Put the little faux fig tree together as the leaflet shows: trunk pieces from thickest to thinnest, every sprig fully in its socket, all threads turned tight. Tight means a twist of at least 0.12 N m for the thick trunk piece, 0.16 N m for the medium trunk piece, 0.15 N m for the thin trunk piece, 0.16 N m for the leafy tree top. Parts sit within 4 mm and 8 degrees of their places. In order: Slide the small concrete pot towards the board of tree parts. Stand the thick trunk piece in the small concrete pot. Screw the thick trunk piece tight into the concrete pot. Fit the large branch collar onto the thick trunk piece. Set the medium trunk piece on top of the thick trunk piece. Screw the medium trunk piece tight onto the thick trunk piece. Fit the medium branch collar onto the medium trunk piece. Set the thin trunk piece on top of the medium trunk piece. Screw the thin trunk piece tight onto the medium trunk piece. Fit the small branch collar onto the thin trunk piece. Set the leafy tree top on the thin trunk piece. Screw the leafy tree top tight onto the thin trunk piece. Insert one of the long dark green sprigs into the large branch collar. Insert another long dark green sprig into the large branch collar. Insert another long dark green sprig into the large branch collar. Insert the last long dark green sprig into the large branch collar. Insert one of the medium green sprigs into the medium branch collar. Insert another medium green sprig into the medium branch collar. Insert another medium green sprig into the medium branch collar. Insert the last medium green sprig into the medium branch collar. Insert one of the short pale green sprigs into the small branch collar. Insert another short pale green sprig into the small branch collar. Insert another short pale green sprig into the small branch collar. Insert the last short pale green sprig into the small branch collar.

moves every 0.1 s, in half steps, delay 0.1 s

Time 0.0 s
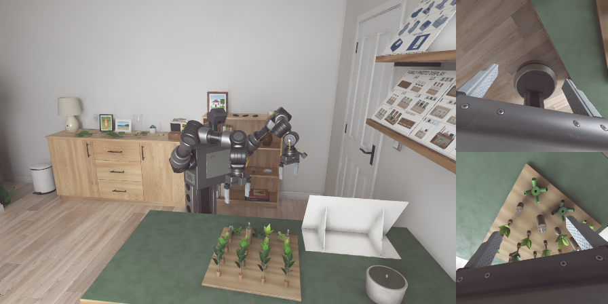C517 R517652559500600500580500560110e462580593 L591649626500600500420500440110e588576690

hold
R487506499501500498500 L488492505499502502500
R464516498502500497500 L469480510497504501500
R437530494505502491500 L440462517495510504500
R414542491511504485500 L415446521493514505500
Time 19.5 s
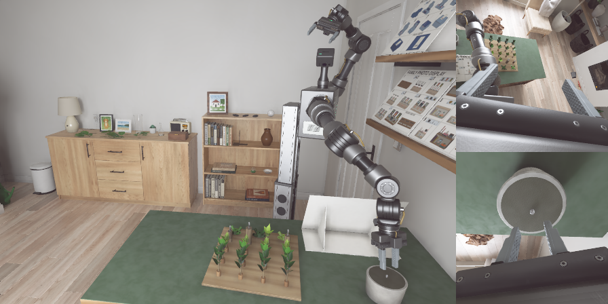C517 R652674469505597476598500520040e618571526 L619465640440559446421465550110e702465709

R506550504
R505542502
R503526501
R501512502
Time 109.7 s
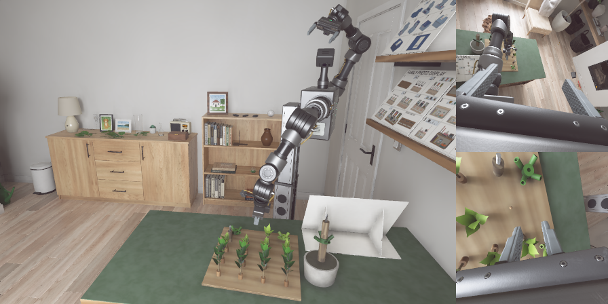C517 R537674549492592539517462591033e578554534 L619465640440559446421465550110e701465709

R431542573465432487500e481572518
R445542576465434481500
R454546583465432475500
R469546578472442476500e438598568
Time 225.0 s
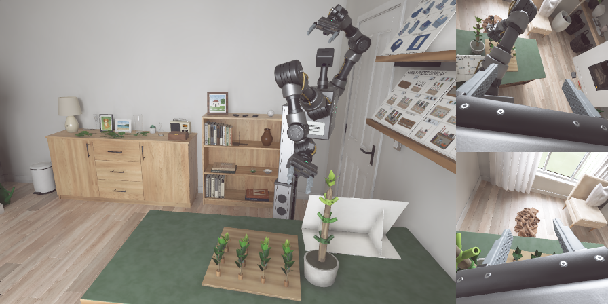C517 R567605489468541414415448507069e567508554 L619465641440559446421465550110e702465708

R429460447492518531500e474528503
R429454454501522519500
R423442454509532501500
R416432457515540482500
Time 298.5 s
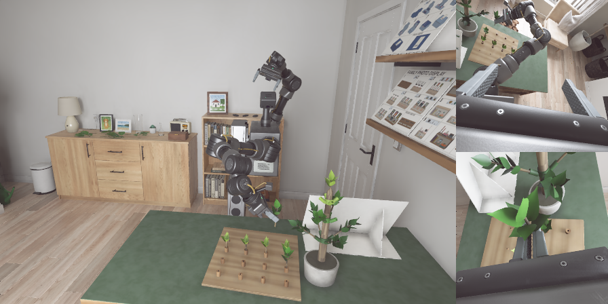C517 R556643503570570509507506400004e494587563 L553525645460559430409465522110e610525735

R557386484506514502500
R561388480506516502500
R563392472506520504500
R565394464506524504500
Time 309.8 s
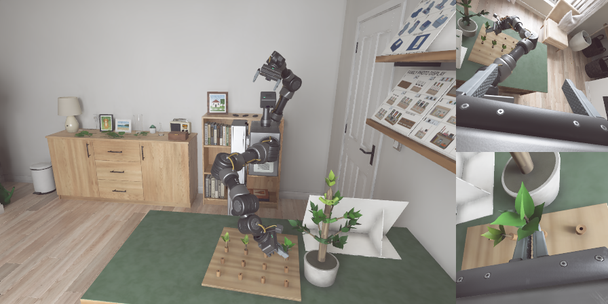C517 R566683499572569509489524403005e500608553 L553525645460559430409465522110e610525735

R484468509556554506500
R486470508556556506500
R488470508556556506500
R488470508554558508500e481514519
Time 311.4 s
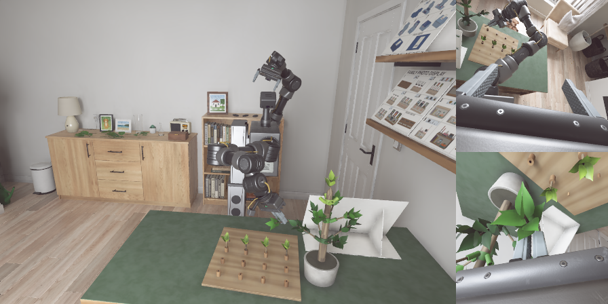C517 R564651510558581508448529580005e494596561 L553525645460559430409465522110e610525735

R532446513557556514500e541434483
R534448511555556514500e543446480
R534452507555558514500e543452482
R532456503555558514500e541460483
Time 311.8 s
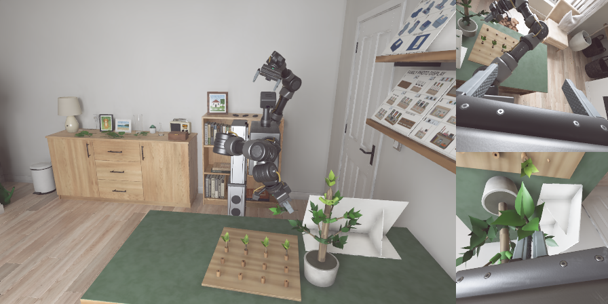C517 R571640512554582518484489598005e502583557 L553525645460559430409465522110e610525735

R532460499554558512500e539466485
R530462495553560514500e538470487
R528468493553560516500e537478485
R526472491551560516500e532484487
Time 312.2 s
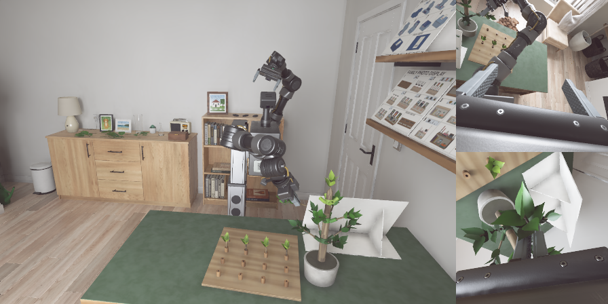C517 R577632512555580526527454585005e510575554 L553525645460559430409465522110e610525735

R526480489549560516500e528488487
R525484485549560518500e528492487
R523490483545558518500e527496485
R521496481541554519500e527500485
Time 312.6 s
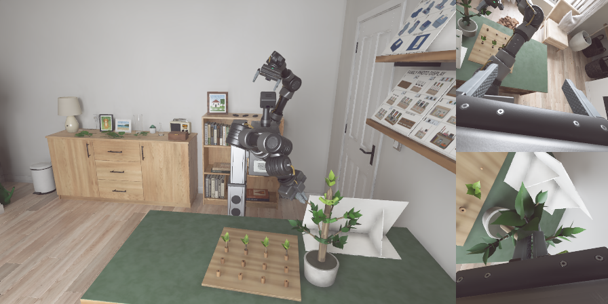C517 R582628509557577530562436545005e517572551 L553525645460559430409465522110e610525735

R521504483533540515500e525506483
R517510485522528511500
R510508492512516506500
hold
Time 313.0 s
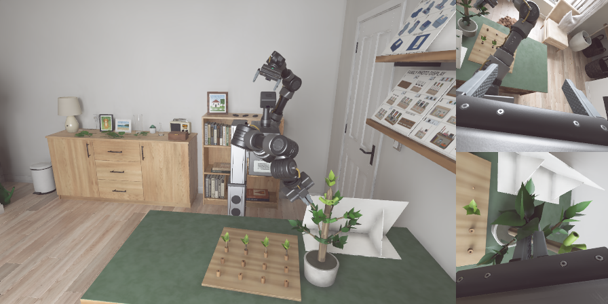C517 R586629506557576531576437514005e523573548 L553525645460559430409465522110e610525735

R500498500
hold
hold
hold
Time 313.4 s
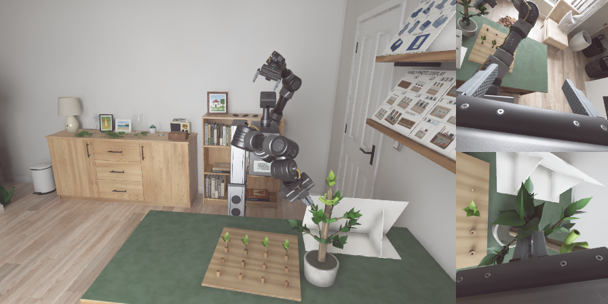C517 R586629506558576530577437512005e523574547 L553525645460559430409465522110e610525735

R504504498
R508508496
R510512494
R514514492
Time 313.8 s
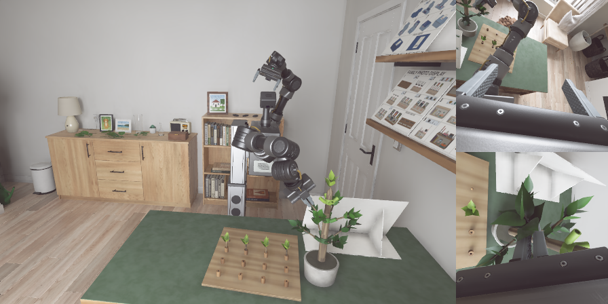C517 R587630505558576531577437512005e524574547 L553525645460559430409465522110e610525735

R516518487
R517520485
R517518485
R514514490
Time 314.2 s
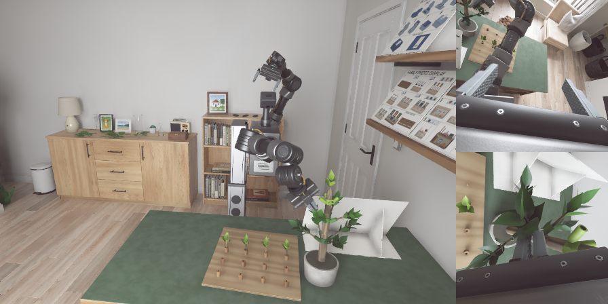C517 R591634503557576531577437512005e527577544 L553525645460559430409465522110e610525735

R508508496
hold
hold
hold
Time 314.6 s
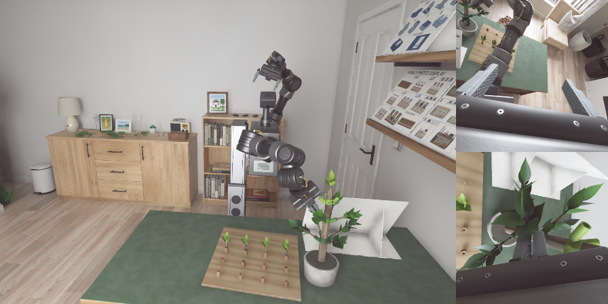C517 R592635502558576530577437512005e529578543 L553525645460559430409465522110e610525735

R502500498500500502515
hold
R502502500
hold
R496496500
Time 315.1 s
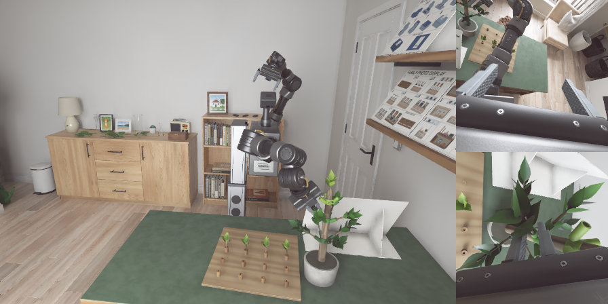C517 R592635501557576531577438512020e529577543 L553525645460559430409465522110e610525735

R486482494
R476468487498500500500
R463460477492502504500
R449460466486506510500
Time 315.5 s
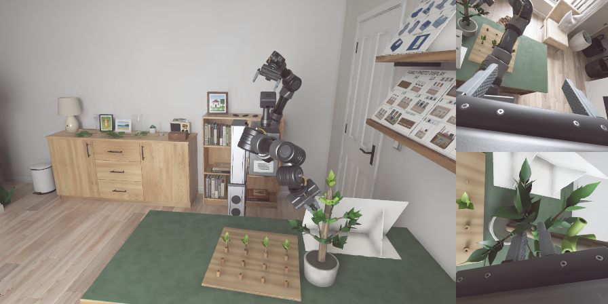C517 R590632500557576530577438512020e531574544 L553525645460559430409465522110e610525735

R426472445475512523500
R405488423463516531500
R395514414455518538500
R391536414453520538500
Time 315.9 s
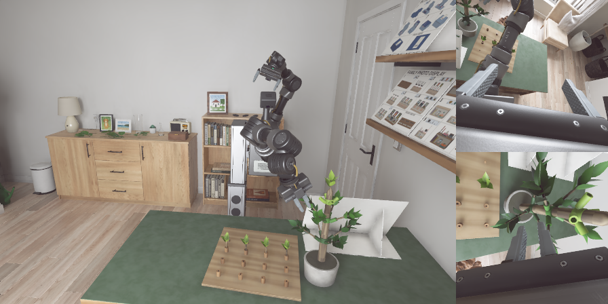C517 R575626489547587513586451516020e533565547 L553525645460559430409465522110e610525735

R391556422457524536500
R391566426457528532500e433530516
R397570430459530525500
R402566431459530519500
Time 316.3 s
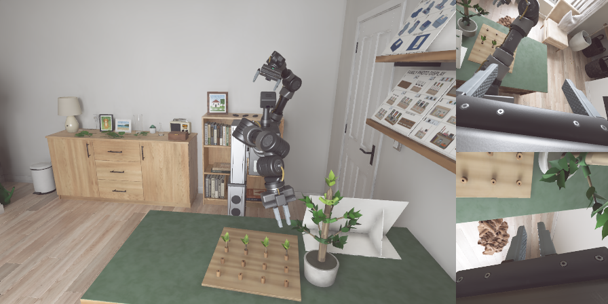C517 R553636473523595479597479512020e523568550 L553525645460559430409465522110e610525735

R406558431461530515500
R414546433464526511500
R432532446474518507500
R451520462484510505500
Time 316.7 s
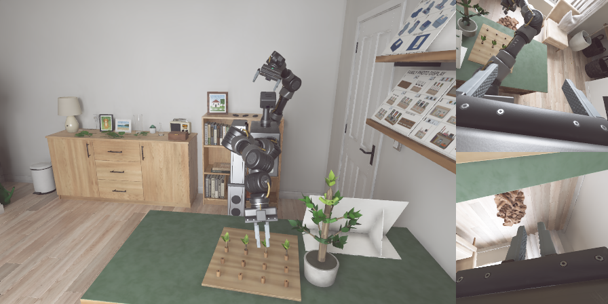C517 R534648459506588452599491496020e513578551 L553525645460559430409465522110e610525735

R475510481492506502500
R494502494496502502500
R502500500
hold
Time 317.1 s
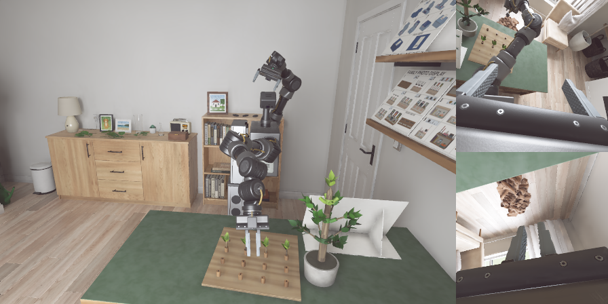C517 R527651453502584446599492492020e511582551 L553525645460559430409465522110e610525735

hold
R500498500 L500498500
R500490502e500486500 L500490500e500490500
R500478502e500476500 L500480502e502478500
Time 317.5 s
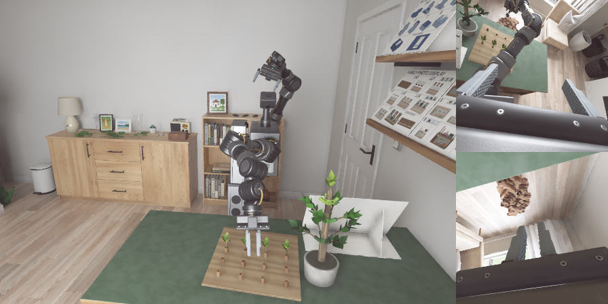C517 R527651453502584445599493492020e511582551 L553525645460559430409465522110e610525735

R500468502e500466500 L500468502e502466500
R500460502e500460500 L500460502e500460500
R500450500e500452502 L500450502e494454500
R500444500e500450502 L500446502e490452502
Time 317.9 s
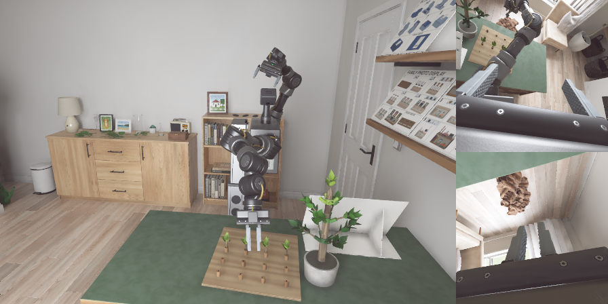C517 R527645454502584445599493492020e511575551 L553519645460559430409465522110e610519735

R500448500e500454502 L500450500e494454500
R500454502e500456500 L500454500e498456500
R500456500e500458500 L500456502e500458500
R500456500e500456500 L500456502e498456500
